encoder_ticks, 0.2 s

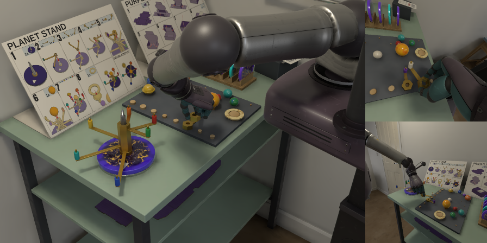R joints -77 83 -57 104 42 52 125, 425 82 80, 26 -12 -96, -43 -90 -1, 13, tips 15 27 124, 15 66 125, 7 45 63, -10 41 57, -22 41 52. Torso joints 861. Base. Camera -308 833 764, 60 -57 -56, -69 -72 0
1176,2995,1397,3228,2524,2639,3474,13,15,27,124,15,66,125,7,45,63,-10,41,57,-22,41,52,861,0,0,2048

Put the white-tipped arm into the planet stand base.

1110,2942,1411,3325,2497,2451,3310,0,19,60,110,22,31,109,7,45,63,-10,43,56,-21,41,52,861,0,0,2048
